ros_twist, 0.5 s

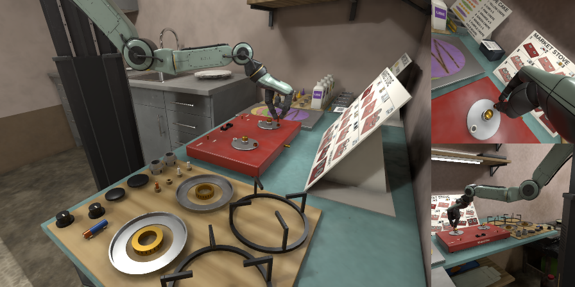R 285 685 100, 1 7 -100, 45 89 6, 0, tips 19 45 148, 22 66 150, 8 54 76, -14 51 68. Base. Camera 1005 258 373, -88 21 -43, 26 97 -4

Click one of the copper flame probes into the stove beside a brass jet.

twist: {linear: {x: 0.004, y: 0.001, z: -0.008}, angular: {x: 0.02, y: -0.03, z: 0.00}}
gripper: {position: 0.000}
thumb: {thumb_x: 0.000, thumb_y: 0.000, thumb_z: 0.000}
index: {index_x: 0.000, index_y: 0.000, index_z: 0.000}
middle: {middle_x: 0.000, middle_y: 0.000, middle_z: 0.000}
ring: {ring_x: 0.000, ring_y: 0.000, ring_z: 0.000}
cmd_vel: {linear: {x: 0.000, y: 0.000}, angular: {z: 0.000}}
